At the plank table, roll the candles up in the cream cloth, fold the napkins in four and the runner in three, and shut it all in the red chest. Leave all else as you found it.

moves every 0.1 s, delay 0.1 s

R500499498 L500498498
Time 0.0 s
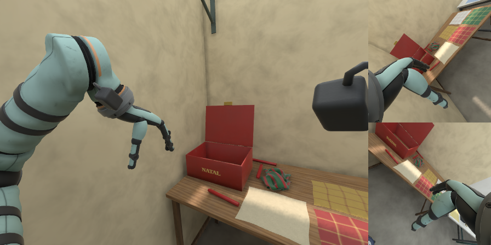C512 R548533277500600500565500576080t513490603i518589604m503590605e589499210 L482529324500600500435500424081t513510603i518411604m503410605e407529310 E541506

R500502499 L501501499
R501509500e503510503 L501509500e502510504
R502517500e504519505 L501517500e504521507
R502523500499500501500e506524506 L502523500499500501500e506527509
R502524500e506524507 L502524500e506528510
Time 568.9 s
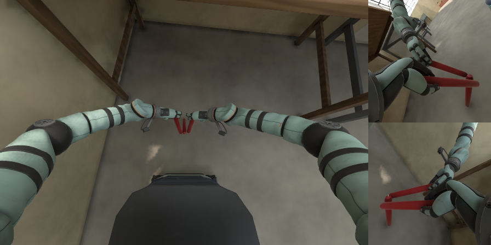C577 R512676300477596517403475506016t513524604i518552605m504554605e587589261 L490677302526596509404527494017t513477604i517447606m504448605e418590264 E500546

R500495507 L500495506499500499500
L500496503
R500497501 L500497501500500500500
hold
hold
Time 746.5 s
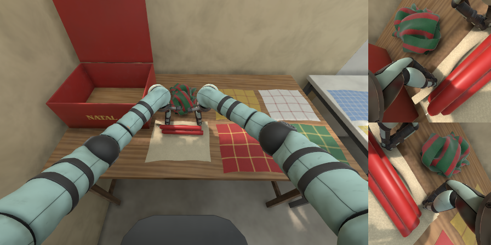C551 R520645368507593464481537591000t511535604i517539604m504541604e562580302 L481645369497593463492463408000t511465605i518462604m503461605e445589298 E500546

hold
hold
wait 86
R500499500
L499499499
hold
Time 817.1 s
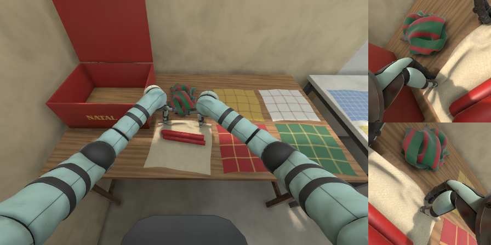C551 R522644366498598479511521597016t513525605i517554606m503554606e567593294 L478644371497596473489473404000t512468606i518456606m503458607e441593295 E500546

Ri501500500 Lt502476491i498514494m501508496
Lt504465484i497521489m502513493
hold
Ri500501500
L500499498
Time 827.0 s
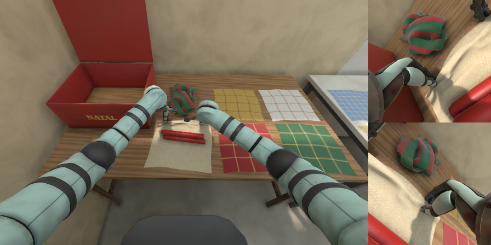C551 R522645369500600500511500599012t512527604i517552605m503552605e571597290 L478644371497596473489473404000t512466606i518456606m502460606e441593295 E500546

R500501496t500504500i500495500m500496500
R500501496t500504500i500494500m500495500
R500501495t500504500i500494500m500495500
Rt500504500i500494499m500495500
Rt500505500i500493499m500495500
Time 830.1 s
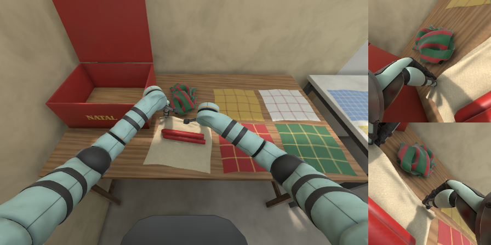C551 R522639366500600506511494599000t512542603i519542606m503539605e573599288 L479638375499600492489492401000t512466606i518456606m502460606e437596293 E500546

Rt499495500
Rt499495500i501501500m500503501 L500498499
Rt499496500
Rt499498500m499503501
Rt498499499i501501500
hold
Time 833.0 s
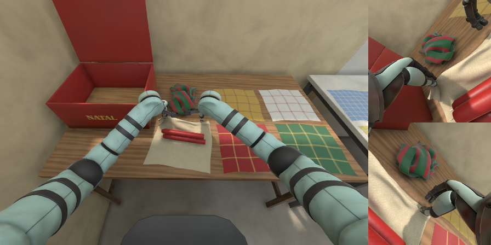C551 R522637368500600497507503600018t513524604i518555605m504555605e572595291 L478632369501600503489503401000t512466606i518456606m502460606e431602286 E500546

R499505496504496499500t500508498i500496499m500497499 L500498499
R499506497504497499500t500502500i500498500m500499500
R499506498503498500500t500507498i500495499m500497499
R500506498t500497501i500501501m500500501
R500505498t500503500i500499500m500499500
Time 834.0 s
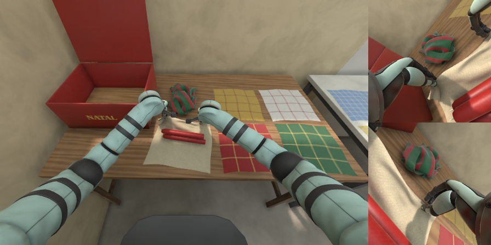C551 R522641368500600502501498600013t513527604i518552605m504553605e573598289 L478632369501600503489503401000t512466606i518456606m502460606e431602286 E500546

R500502499
R500504498501499501500
R500504498
R501502499500500500500
hold
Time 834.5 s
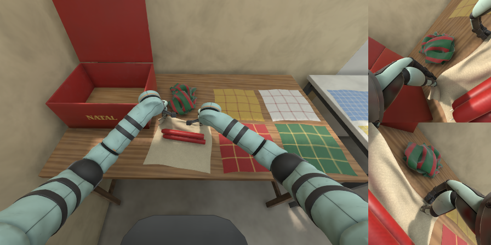C551 R522644367500600503501497600014t513526604i518553606m504553605e573598288 L478632369501600503489503401000t512466606i518456606m502460606e431602286 E500546

hold
hold
R500500499
R500501499
R500502499
R500503499
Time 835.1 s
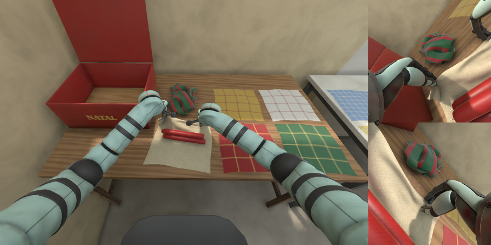C551 R522645368500600503501497600014t512526604i518553606m504553605e573598288 L478632370501600503489503401000t512466606i518456606m502460606e431602286 E500546

hold
hold
hold
Rt500504501i500494500m500495500
hold
R501502498t501505500i500494500m500495500
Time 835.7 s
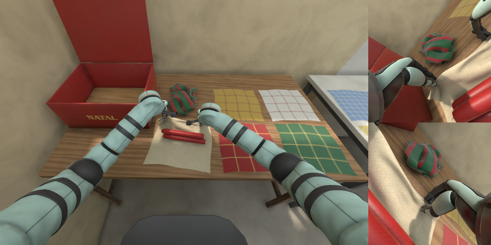C551 R522644368500600503501497600011t512527605i518550606m504551605e573598289 L478632370501600503489503401000t512466606i518456606m502460606e431602287 E500546

R501502498t501507500i500493500m500495500
Rt501507500i500494500m500495500
R501502498t500507500i500493499m500495500
Rt500509499i500493498m500494500
R501502498t500507499m500494500
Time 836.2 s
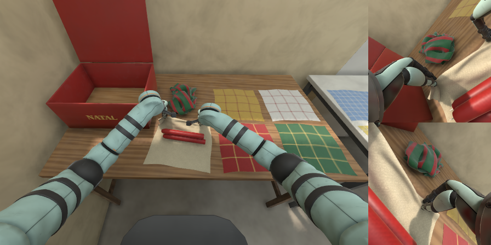C551 R522644367500600503501497600000t512532606i518543606m504543606e573599289 L478632370501600503489503401000t512466606i518456606m502460606e431602287 E500546

Rt501509497m500498499
Rt502520493i498487495m500495497
Rt503531487i497480490m501491494
Rt504534484i496478488m501489494
Ri496479489
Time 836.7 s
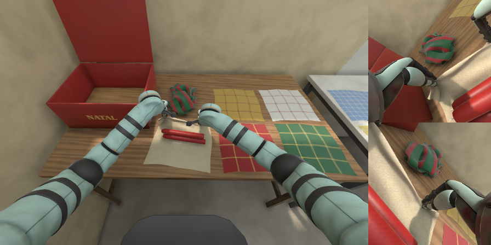C551 R522644367500600503501497600000t512536605i519542605m503541605e573599288 L478632370501600503489503401000t512466606i518456606m502460606e431602287 E500546

hold
hold
R499499498
R499496498
R499492498501501500500
R499489497
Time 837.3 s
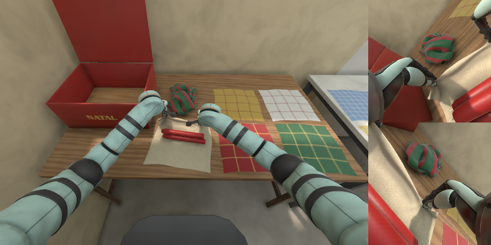C551 R521644366500600503501497600000t512536605i518541605m504541606e574599288 L478632369501600503489503401000t512466606i518456606m502460606e431602286 E500546

R499489496501501500500
R500489496501501500500
R500491496501501500500
R500494497
hold
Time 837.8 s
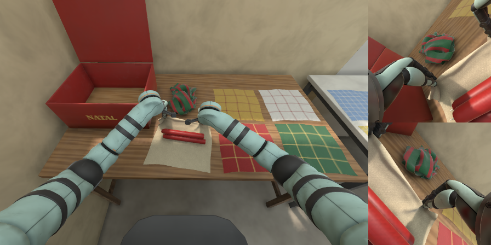C551 R521639365500600505503495600000t512536605i518541605m504541606e574599287 L478632369501600503489503401000t512466606i518456606m502460606e431602286 E500546

hold
hold
hold
hold
hold
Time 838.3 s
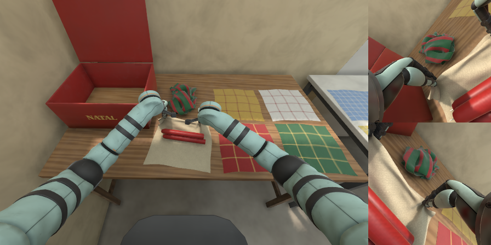C551 R521639365500600505503495600000t511541604i518538604m504543607e574599287 L478632369501600503489503401000t512466606i518456606m502460606e431602286 E500546

hold
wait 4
R501495497502501499500 L500497496502500500500
R501492494503502499500 L499495494504500500500
R500491491503502500500t506526487 L499494492505500500500
R500490490504501500500 L499495491505500500500
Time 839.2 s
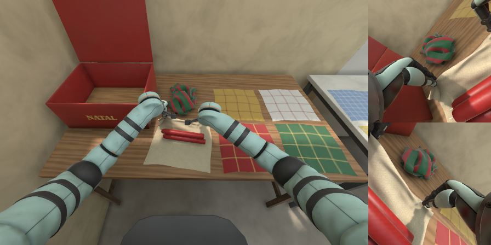C551 R521637364501600508505492600000t510541604i518537604m504541606e575601285 L478631368501600507489507401000t512466606i518456606m502460606e430604284 E500546

R499491490505500500500 L499495492505500500500
R499492491505500500500t502495500i500504501m499501499 L499496492505500499500
R499493490505500499500 L498496492505500499500
R498494489505500499500t502496501i500503501m500500499 L499496491505500500500
R498495489505500500500t503507497i499495498m501495497 L499496491505500500500
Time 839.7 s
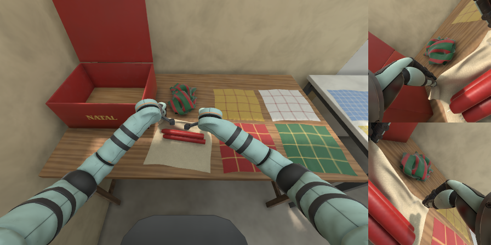C551 R521633359501599517505483598000t510541603i518540604m503543606e577604281 L477629364502599517489517402000t512466606i518456606m502460606e426608279 E500546

R498496490505500500500t503506498i500496499m500496498 L499496491505500499500
R498496491505500500500t501498500i501501500m500499499e504502496 L499497491505500499500
R499497490505500500500t501497500i501502501m500499500 L498498491505500500500
R499497490505500499500t501495501i501503501 L498499491505500500500
R499497490505500499500t500497500i501503501 L499498491505500499500
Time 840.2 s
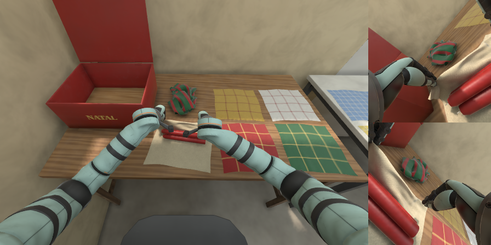C551 R520631354502596527505473596000t511540603i519540605m503543606e580606278 L477628360502597526489526404000t512466606i518456606m502460606e423611273 E500546

R499498491505500500500 L499499491505500499500
R499499491505500500500t500498500m499500500 L499499491505500500500
R499499492t500499500i501501501 L499499493504500500500
R499499495502500500500 L499499495
R499499498 L500499497501500500500e496498500
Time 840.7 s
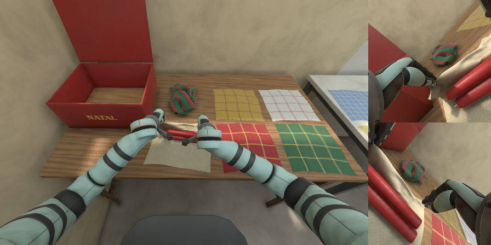C551 R519631350502594534505466594000t510539602i519540605m502542606e581609274 L476628357503594534490534407000t512466606i518457606m502460606e421613269 E500546

Rt500499500 Le496498502
hold
hold
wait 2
Rm500499499
hold
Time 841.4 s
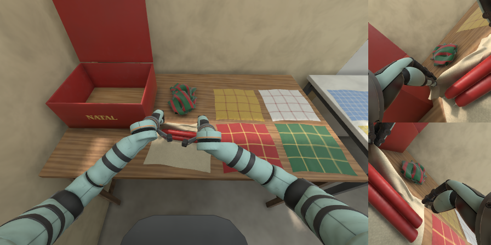C551 R519631350502594535505465594000t511539602i520540605m502542606e581609274 L476628356503594535490535407000t512466606i518457606m502460606e420612269 E500546

R501498501498500500500t500497500i501503501m500501500
R501497506494499500500t499488502i502510503m500509502
R502496510491498500500t499478502i501520503m499516502
R503497513489498500500t500477501i500521501m500517500e497487517
R503496515488498500500t501484500m501512499
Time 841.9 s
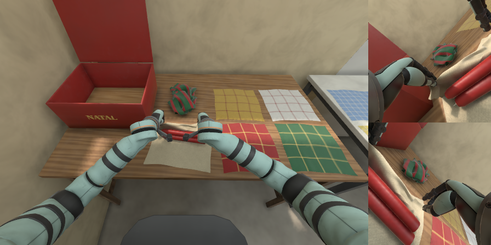C551 R520631354501597523503477597021t510522604i521556608m501555607e580605279 L476628356503594535490535407000t512466606i518457606m502460606e420612269 E500546

R502496516488498501500i499508498m502509499
R502497515488499501500t501497500i498503498m501505499 L500499499
R503499515487500500500t501499501
R503500515487500500500t501500501
R502501515487500501500
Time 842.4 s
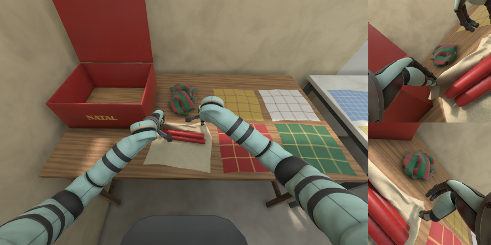C551 R521631362500600498501502600037t511514604i519563606m503564605e574598289 L476628356503594534490535407000t512466606i518457606m502460606e420613269 E500546

R502501513489500500500t501501501i499500500m501499500
R502500509493500500500
R501499505496500500500t501501500
hold
hold
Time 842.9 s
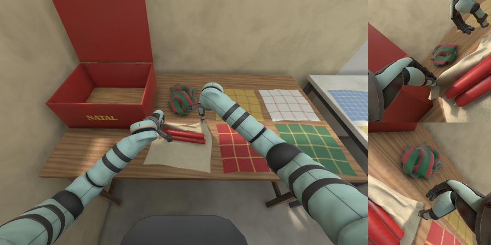C551 R522632367500599484501516599035t512515605i518563606m504563605e570593293 L476628356503594534490535407000t512466606i518457606m502460606e420613269 E500546

hold
R500499499501495500500t500502500i500498500m500498500
R499499499502491501500t500504499i500495499
R499499499502488501500t500502500i500498500
R499500499502485501500i500499500
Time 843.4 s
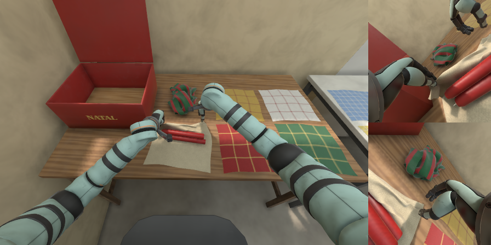C551 R522632367501599487489513599030t513518604i518560605m504561605e572593293 L476628356503594534490535407000t512466606i518457606m502460606e420612269 E500546

R498500499503484501500i500501500
R499500500503485501500
R499500500503485501500
R498500499503484501500
R498500499502484501500
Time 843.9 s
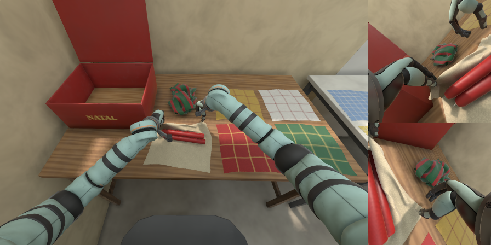C551 R521633367503600493460508591030t513518604i518561605m504561605e576593292 L476628356503594534490535407000t512466606i518457606m502460606e420613269 E500546

R499500499502485501500
R499500500503485501500
R498500500503485501500
R498500499502485501500
R499500499502485501500
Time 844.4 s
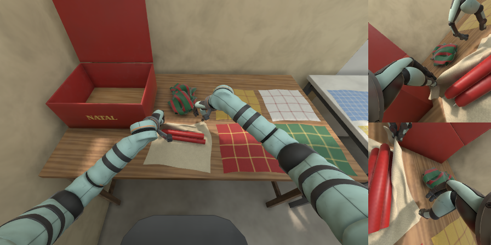C551 R520634368503600498434503575031t513518604i518561605m504561605e577592293 L476628356503594534490535407000t512466606i518457606m502460606e420613269 E500546

R499499500503484501500
R499500500503484501500
R498500499503485501500
R499500499503485501500
R500501499502485501500
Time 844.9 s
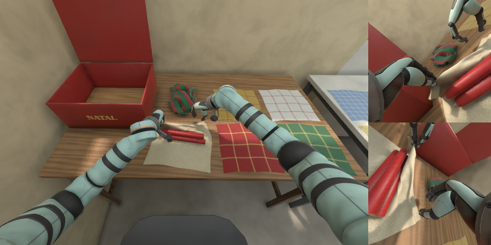C551 R519635368501600504415498553031t513518604i518561605m504561605e577591294 L476628356503594534490535407000t512466606i518457606m502460606e420613269 E500546

R500501499502484500500
R500502498503484500500
R500502498503485501500
R500502498502485501500
R500502498503484501500
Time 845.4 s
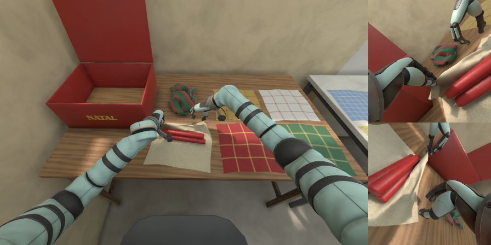C551 R519637368497600509403495525031t513518604i518561605m504561605e574589295 L476628356503594534490535407000t512466606i518457606m502460606e420613269 E500546

R500502499503484501500
R500502499502485500500
R501501498503485500500
R501502498503486500500
R501504499502490500500
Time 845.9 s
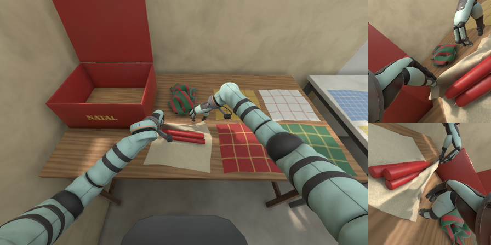C551 R519639368493599513400493495031t513518604i518561605m504561605e567586298 L476628356503594534490535407000t512466606i518457606m502460606e420613269 E500546

R500506499501494500500
R500504498500497500500
hold
R500498498
hold
hold
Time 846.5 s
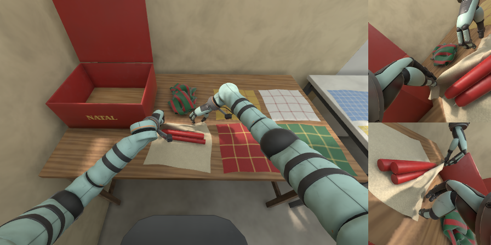C551 R519641368492599513401493489031t513518604i518561605m504561605e564585300 L476628356503594534490535407000t512466606i518457606m502460606e420613269 E500546

hold
hold
R501498498
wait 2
R500498498
hold
R500499496
R499501494501500499500
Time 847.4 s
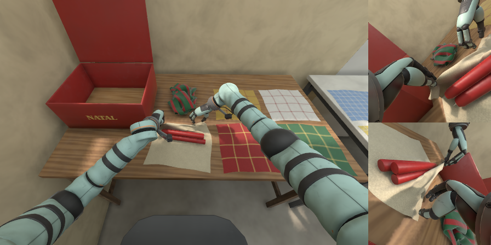C551 R519641368492599513401493489031t513518604i518561605m504561605e565585299 L476628356503594534490535407000t512466606i518457606m502460606e420613269 E500546

R499503494
R500504496
R500503497500501500500
R500502498
hold
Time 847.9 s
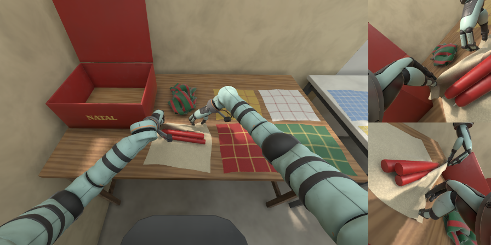C551 R519644367493599514401494490031t513518604i518561605m504561605e566587298 L476628356503594534490535407000t512466606i518457606m502460606e420613269 E500546

R500499499
hold
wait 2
R500500498
R500501498
R500502499
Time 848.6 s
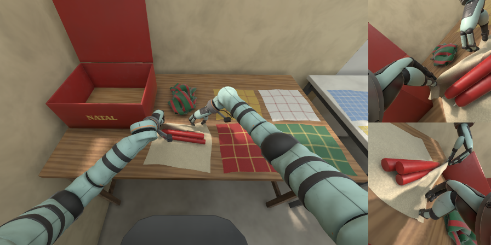C551 R519644367493599514401495490031t512518604i518561605m504561605e565587298 L476628356503594535490535407000t512466606i518457606m502460606e420613269 E500546

hold
hold
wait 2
Rt500502500i500497500m500497500
R499501498t500505500i500495500m500495500
R498501498i500495500m500495500
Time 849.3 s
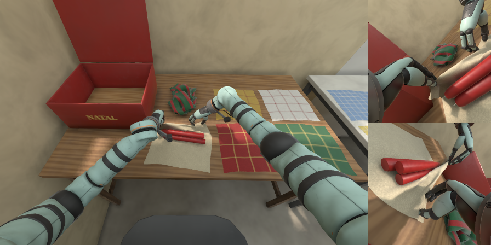C551 R518644367494599514401495490029t513517604i518560605m504560605e565587299 L476628356503594535490535407000t512466606i518457606m502460606e420613269 E500546

R497501498i500495500m500495500
R496501498t500505500i500495500m500495500
R496501497t501505500i500495500m500495500
R497501497t501506500i500495500m500495500
R497501498t501506500i500494500m500495500
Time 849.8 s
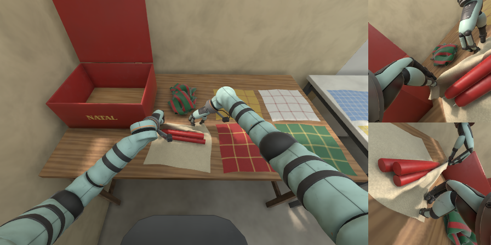C551 R517644367494599514401495490019t511520605i518552605m504552605e564587299 L476628356503594534490535407000t512466606i518457606m502460606e420613269 E500546

R497502498t501507500i500494500m500495500
R497502498t501507500i500494500m500494500
R496502498t501509500i500494500m500494500
R496501498t502510499i500494499m500494499
R496502497t502510499i500494498m500494499
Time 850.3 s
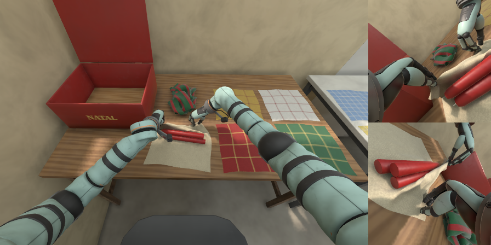C551 R515644367494599514401495490007t511524606i518544606m504544606e563587299 L476628356503594535490535407000t512466606i518457606m502460606e420613269 E500546

R496501497t502510499i500495498m500495500
R497501497
R498502498t502509499
R499502498t502510499
Rt502511499
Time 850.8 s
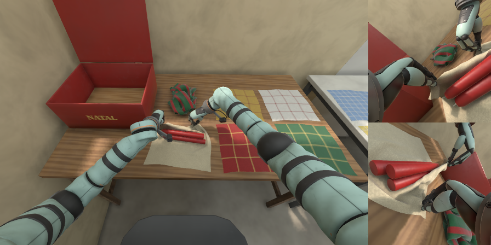C551 R514644367493599514401495490000t511530606i518539604m504540606e562587299 L476628356503594535490535407000t512466606i518457606m502460606e420613269 E500546

R499501498t502512497i499500500m500496498
Rt503524492i498492497m500492496
Rt505531486i497485493m501490494
Rt505530485i498483491m502490493
Rt506529486i499483491
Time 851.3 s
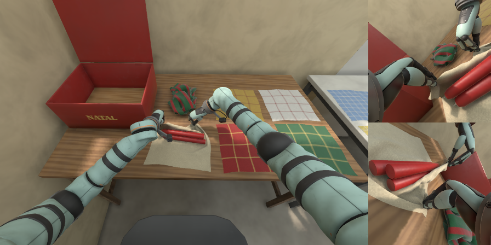C551 R514645366493599514401495490000t510539605i517539604m502538606e562587298 L476628356503594534490535407000t512466606i518457606m502460606e420613269 E500546

Rm502490494
R501499498
Rm502491495
Rt505522489i498486492m501492495
R501498498t505524487i497484491m501491494
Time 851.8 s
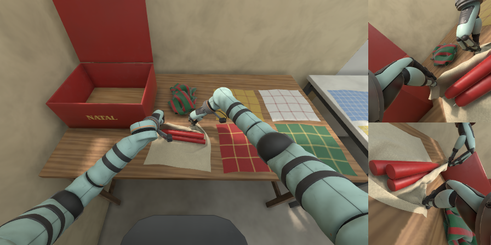C551 R514645366493599514401494490000t511543603i518539604m503538605e562587298 L476628356503594534490535407000t512466606i518457606m502460606e420613269 E500546

R501496498
R501493497t504518491i498487494m501493496
R502491496t503510496i498493497m501496498
R503490496t503511496i498491496m501495498
R503490497t502514494i498488495m500494497
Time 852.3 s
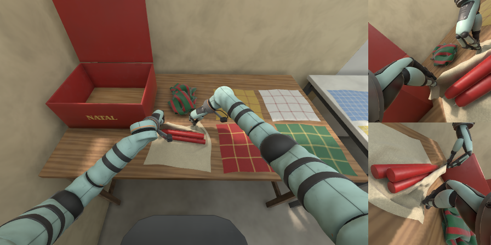C551 R515642365493599514401495490000t512543603i518541605m504537605e566588297 L476628356503594534490535407000t512466606i518457606m502460606e420613269 E500546

R502493497t503517492i498486493m500493496
Rt501494501i500501500m500505500
Rt501494501
Rm499504500
Rt500500498i500497499m499500499
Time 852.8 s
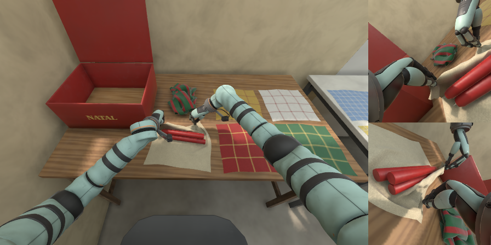C551 R515640365493599514401494490000t512543603i519541605m504540605e567588297 L476628356503594534490535407000t512466606i518457606m502460606e420612269 E500546

Rt500499499i500498500m499500500
Rt499495500i501500500m500501501
Rt499497500m500501501
Rt499495500i501502500m500502501
Rt498497500i501502501
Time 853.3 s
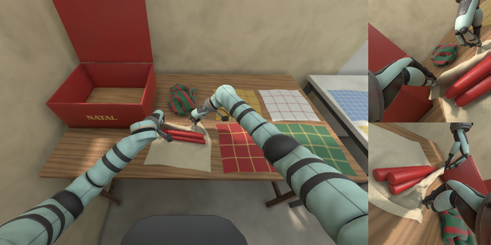C551 R515640365493599514401494490000t512541601i519539604m503539604e567588297 L476628356503594534490535407000t512466606i518457606m502460606e420613269 E500546

Rt498498500
Rt498498500i502502501m499502501
R500497499500498499500t497495501i502504501m499505502
R500497500500497497500t497485502i502513503m499513503
R499497501500497497500t497475502i503521504m498518503
Rt497474501i502521503m499520501
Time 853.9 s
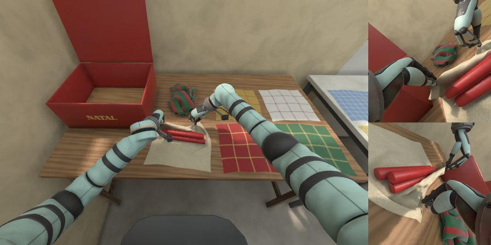C551 R515640366495599513401497486005t510531602i522547607m502549607e565586299 L476628356503594534490535407000t512466606i518457606m502460606e420613269 E500546

Rt500483500i500517500m501514499
Rt501493500i499510499
Rt502498501i499505498
Ri498502498
Ri498500499
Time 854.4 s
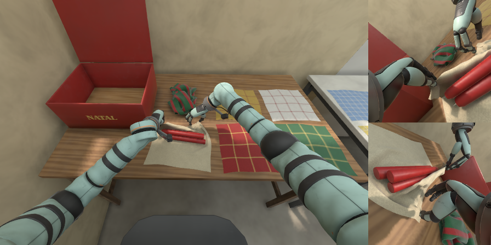C551 R515640366496599513401498486035t510515603i521563607m503563606e565586299 L476628356503594534490535407000t512466606i518457606m502460606e420613269 E500546

Rt501501501i498500499
hold
Rt501501501i499499500m500499500
hold
Rt501500501i499499500m501499500
hold
R501501498t501500500i499500499
R501505498500501502500
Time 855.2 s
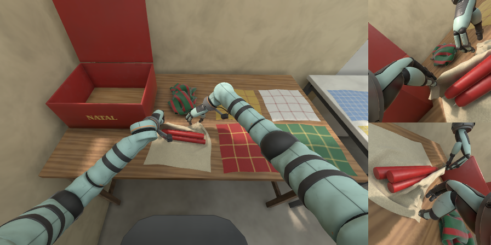C551 R515640366496599513401498486033t512516605i518562606m504562606e565586299 L476628356503594534490535407000t512466606i518457606m502460606e420613269 E500546

R500506498
R500505498
R500504499
R501503499
R501501498
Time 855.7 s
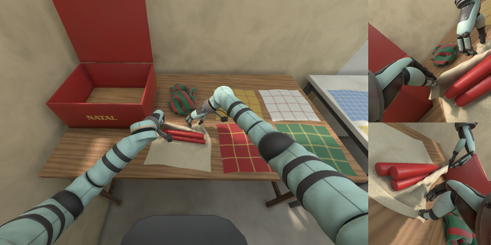C551 R515644366494599513401496487033t512516604i518562605m504562606e563587298 L476628356503594534490535407000t512466606i518457606m502460606e420613269 E500546

hold
hold
hold
R500499499
R500501499
R500502499
